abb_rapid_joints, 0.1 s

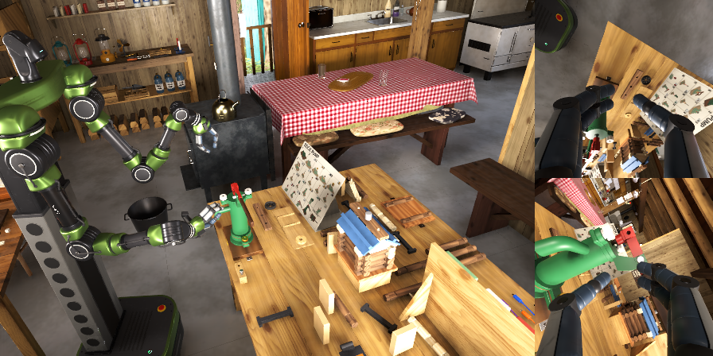R joints 3 1 103 49 -77 -40, 607 -64 272, 70 71 5, 20 -26 94, 36, tips 0 -27 146, 12 26 147, -12 26 147. L joints 9 18 130 -16 -99 -156, 549 313 374, 22 -3 -97, 77 62 15, 26, tips 0 22 145, 12 -21 146, -12 -21 146. Torso joints 719. Base. Camera 845 -1280 1190, -2 84 -54, 100 -2 -7
T_ROB_R: MoveAbsJ [3.2,0.6,102.6,49.1,-77.0,-40.0], vmax, fine, tool0;
T_ROB_R: g_MoveTo 36.4;
T_ROB_R: Set_thumb [0.0,-27.4,145.9];
T_ROB_R: Set_index [11.5,26.1,146.8];
T_ROB_R: Set_middle [-11.5,26.0,146.6];
T_ROB_L: MoveAbsJ [8.6,17.6,129.5,-15.9,-98.9,-156.4], vmax, fine, tool0;
T_ROB_L: g_MoveTo 25.5;
T_ROB_L: Set_thumb [0.0,21.6,145.4];
T_ROB_L: Set_index [11.5,-20.7,146.3];
T_ROB_L: Set_middle [-11.5,-21.3,146.3];
Set_torso [719.0];
Set_base [0.0,0.0,0.0];

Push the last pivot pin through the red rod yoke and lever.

T_ROB_R: MoveAbsJ [4.5,9.4,96.0,32.7,-84.1,-64.1], vmax, fine, tool0;
T_ROB_R: g_MoveTo 36.2;
T_ROB_R: Set_thumb [0.0,-27.5,145.8];
T_ROB_R: Set_index [11.5,26.2,146.7];
T_ROB_R: Set_middle [-11.5,26.1,146.6];
T_ROB_L: MoveAbsJ [16.1,13.8,133.5,-13.4,-95.5,-156.4], vmax, fine, tool0;
T_ROB_L: g_MoveTo 25.7;
T_ROB_L: Set_thumb [0.0,21.0,144.9];
T_ROB_L: Set_index [11.5,-20.7,146.7];
T_ROB_L: Set_middle [-11.5,-20.9,146.2];
Set_base [0.2,0.1,0.0];
